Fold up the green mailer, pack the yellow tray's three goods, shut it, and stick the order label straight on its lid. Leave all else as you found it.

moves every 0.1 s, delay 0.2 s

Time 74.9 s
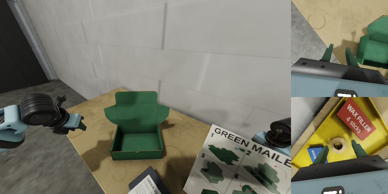C531 R643636319513599505537500407073e639550245 L420596332497589545600501504040e365563257

R500504500
hold
hold
R500501500500500500497
hold
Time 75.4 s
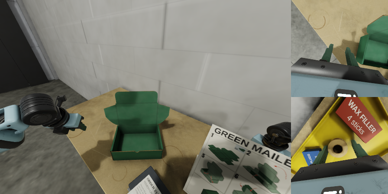C531 R644638319513599505537500407073e639551246 L420596332497589545600501504040e365563257

hold
R500501501501500500497
hold
R500501500500500500497
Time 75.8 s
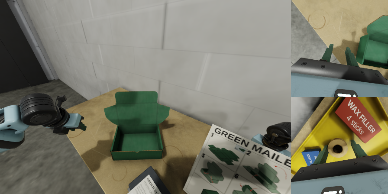C531 R644638319513599505537500407067e639551247 L420596332497589545600501504040e365563257

hold
R500501500500500500497
hold
R500501501501500500497
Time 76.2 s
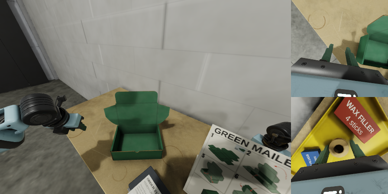C531 R644638319513599505537499407061e639551247 L420596332497589545600501504040e365563257

hold
R500501501500500500497
hold
R500501500
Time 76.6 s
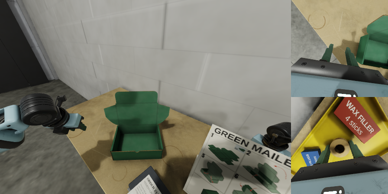C531 R644637319513599505536500407058e639551247 L420596332497589545600501504040e365563257

hold
hold
R499476500
R496451502500499500500
R484445508500496500500
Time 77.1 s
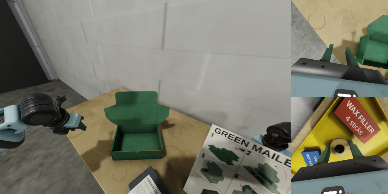C531 R643631319513599505537500407057e639550245 L420596332497589545600501504040e365563257

R471453513500493500500
R460462519500490500500
R455467522500488500500
R453470522500488500500e486484525
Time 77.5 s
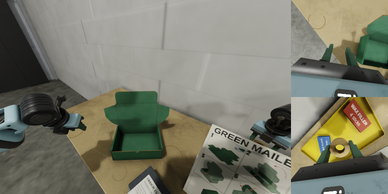C531 R632613325512599507545500411057e639545246 L420596332497589545600501504040e365563257

R453470522500488500500e484482527
R453470522500487500500
R453470523500487500500
R453471522500488500500
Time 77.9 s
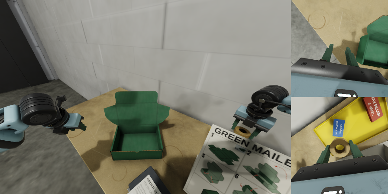C531 R609598336511599509564500423057e632538258 L420596332497589545600501504040e365563257

R451473520500488500500
R447480513500488500500e475485525
R443487506500487500500e475487523
R441493501500487500500e476490520
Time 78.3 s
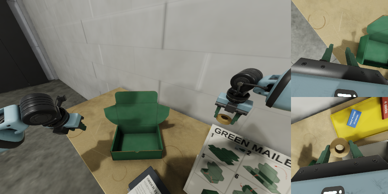C531 R589588343510599511575500434057e621532269 L420596332497589545600501504040e365563257

R441496498500488501500e475492520
R441498497500488501500
R441501497500488500500
R441507499500488500500
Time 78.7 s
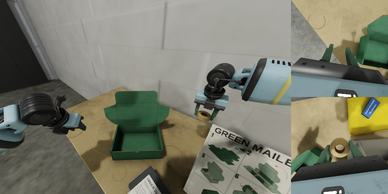C531 R560586342507599512587500451057e610528278 L420596332497589545600501504040e365563257

R441513502500488500500
R443518504500487500500e461505522
R444520504500487500500e459506520
R444520504500488501500e458509518
